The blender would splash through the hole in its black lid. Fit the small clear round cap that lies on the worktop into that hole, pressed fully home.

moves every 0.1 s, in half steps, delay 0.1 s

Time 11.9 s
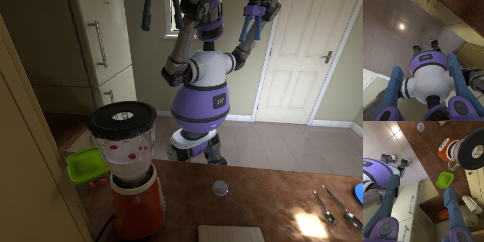C530 R488509399500600500421500439100e515492464 L578525473500600500421500439100e618494538

hold
R504510498
R511526495498502500500
R523546490496502498500
R531564487496502498500
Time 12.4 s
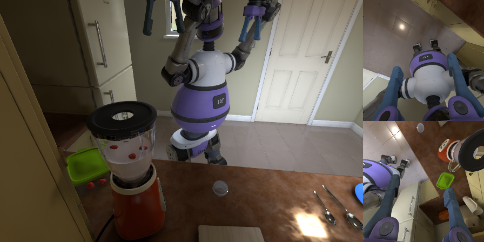C530 R490513398500600499420500440100e517492465 L578525473500600500421500439100e618494538

R538578483494504497500e544514518
R540588482492506495500e544514520
R540590482490506495500e545518516
R540590482490508495500e545522514
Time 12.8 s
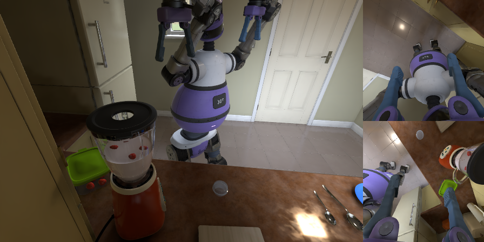C530 R498531394503600494418500442100e527495468 L578525473500600500421500439100e618494538

R542590482488508495500e543524512
R542588482488508495500e541522510
R542588482489508493500e533520509
R540590482489508493500e513506513
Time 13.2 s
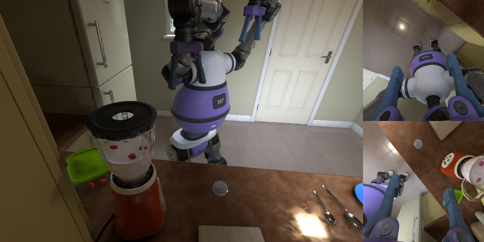C530 R507551390507599486415498448100e536500471 L578525473500600500421500439100e618494538

R540590482489508493500e497494516
R542588482487508493500e503500508
R542588482487508493500e504502500
R542590482488508495500e501502492
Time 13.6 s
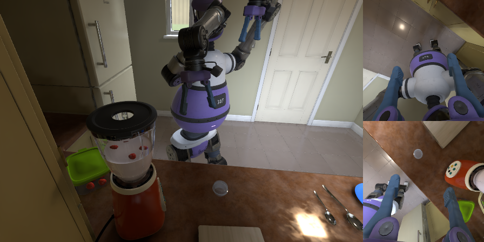C530 R516571386511597477412499453100e538501473 L578525473500600500421500439100e618494538

R542588482488508495500e505508484
R540588482489508493500
R540590480489506493500
R540592478490506495500
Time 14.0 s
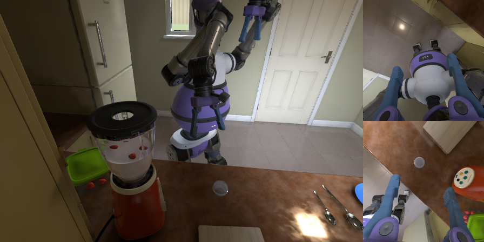C530 R526591383514594468409499459100e540503469 L578525473500600500421500439100e618494538

R536590475492506495500e506524454
R533590473492504495500e499522446
R527588470492504495500
R523582470e509540443
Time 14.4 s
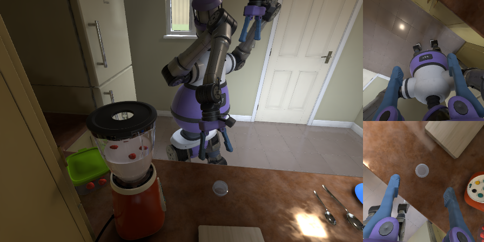C530 R533611377515591463407500463100e542509459 L578525473500600500421500439100e618494538

R517564473e516544457
R512542483e513532473
R505522490e505516484
R503510494
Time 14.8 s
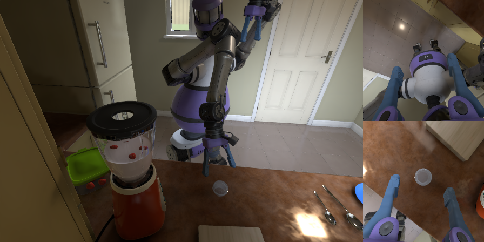C530 R536623373515591461407500463100e545517450 L578525473500600500421500439100e618494538

R502504496498500500500
hold
R500500500
hold
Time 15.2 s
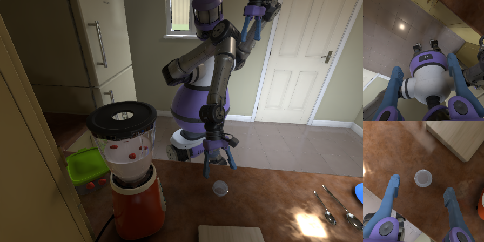C530 R537624372515591461407500463100e545518448 L578525473500600500421500439100e618494538

hold
R500502498500500500480
R503516490
R504532482
R504546478e507538469
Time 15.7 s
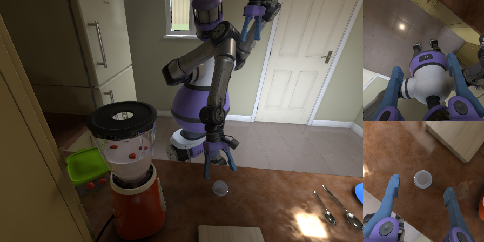C530 R537627371515591461407500463095e545519447 L578525473500600500421500439100e618494538

R506550480e509542471
R503542488e506534478
R503528494e505524486
R500514498e505512494
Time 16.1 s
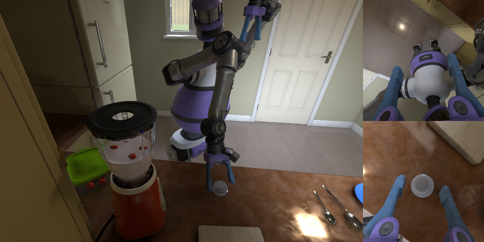C530 R538636367515591461407500463080e546527441 L578525473500600500421500439100e618494538

hold
hold
R500498500500500500460
hold
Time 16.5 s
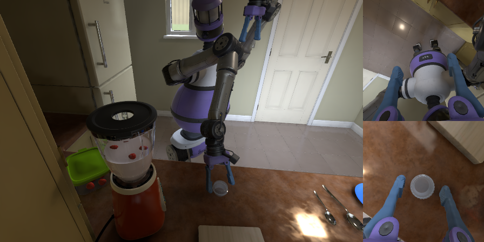C530 R538637367515591461407500463077e547529440 L578525473500600500421500439100e618494538

hold
hold
hold
hold
R500482500
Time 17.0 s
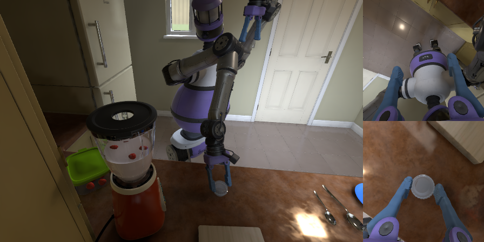C530 R538637367515591461407500463050e547529440 L578525473500600500421500439100e618494538

R496458500
R492432497500502500500
R486412497502506500500
R482400494502508500500
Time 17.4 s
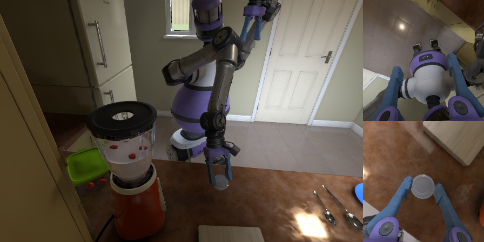C530 R537626366515591460407500464050e546524444 L578525473500600500421500439100e618494538

R477398492500510500500
R477396492500512500500
R477396492500512500500
R477396492500512500500e491472529
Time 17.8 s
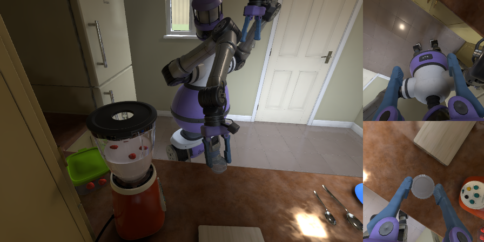C530 R532603365512591459404500472050e547517454 L578525473500600500421500439100e618494538

R475396492500514500500e476462524
R475396490500514500500e476466520
R475396490500514500500e486480517
R477396492500514500500e491486513
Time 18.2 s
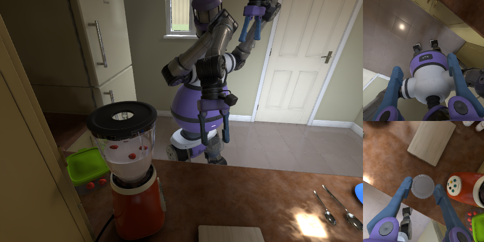C530 R526580363508591458402500482050e543509460 L578525473500600500421500439100e618494538

R477396492500516500500e489488507
R473398491500516500500e486488501
R469398489500514500500
R463402488500514500500
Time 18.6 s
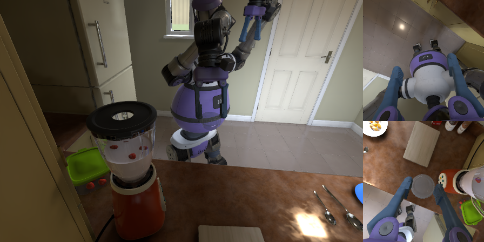C530 R520557361503591458400500494050e541507462 L578525473500600500421500439100e618494538

R453408486500514500500
R437418482500514500500
R421430481500514500500
R410448479500512500500
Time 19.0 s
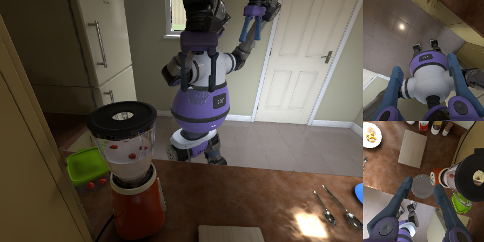C530 R509538358498591458400500505050e534504457 L578525473500600500421500439100e618494538

R404464477500510500500
R398480476500510500500e437490462
R398492476498510500500e437492464
R400498476498508500500e441498466
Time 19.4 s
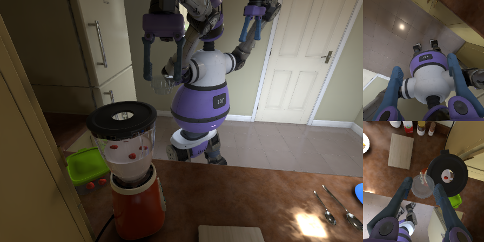C530 R484531352495591459401501514050e518501446 L578525473500600500421500439100e618494538

R410502479e443502466
R433504484500502502500e456502478
R459502490
R480500496
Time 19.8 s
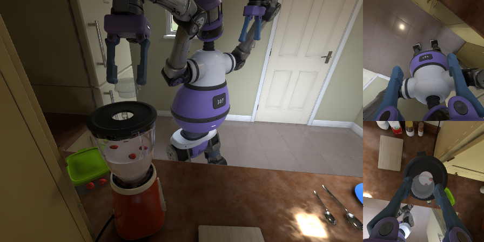C530 R470531349494591459401500516050e509501441 L578525473500600500421500439100e618494538

R492498499
hold
R498500500
hold
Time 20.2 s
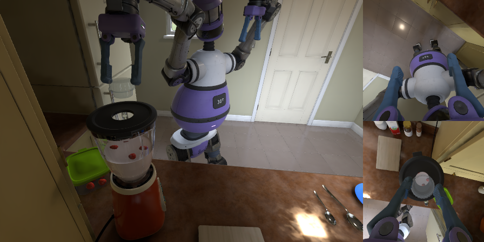C530 R468531348493591459401500516050e507501440 L578525473500600500421500439100e618494538

hold
hold
R499516490502500500500
R496532480506500499500
R494542477506500499500
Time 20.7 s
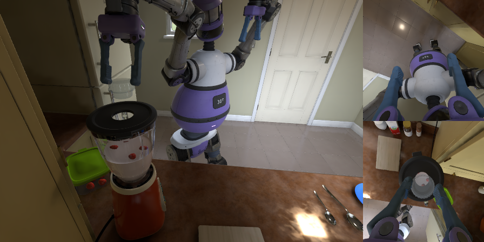C530 R468532348493591459401500516050e507502439 L578525473500600500421500439100e618494538

R496546482504500498500
R499536492
R500524498
R502518500
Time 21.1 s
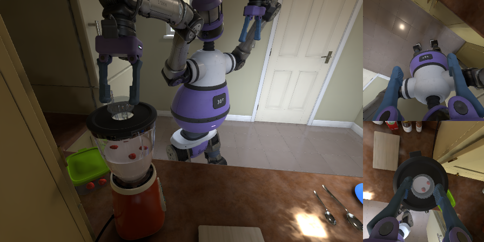C530 R467541344494593463401500516050e506506434 L578525473500600500421500439100e618494538

R502518500
R500518500
R500518500
R500512500502500500500
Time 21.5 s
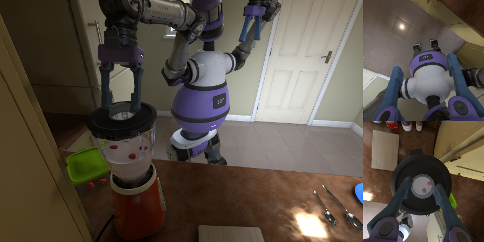C530 R467545344494592462401500516050e508506434 L578525473500600500421500439100e618493538

hold
hold
R500508500
R500506498502500500528
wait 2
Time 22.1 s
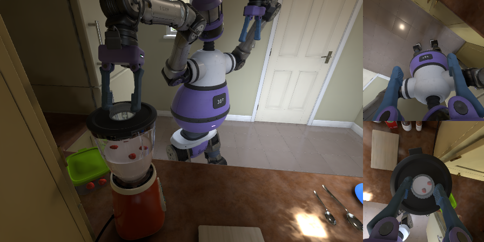C530 R467545344494592462401500516050e508506434 L578525473500600500421500439100e618494538

hold
R498500500
hold
R500494502
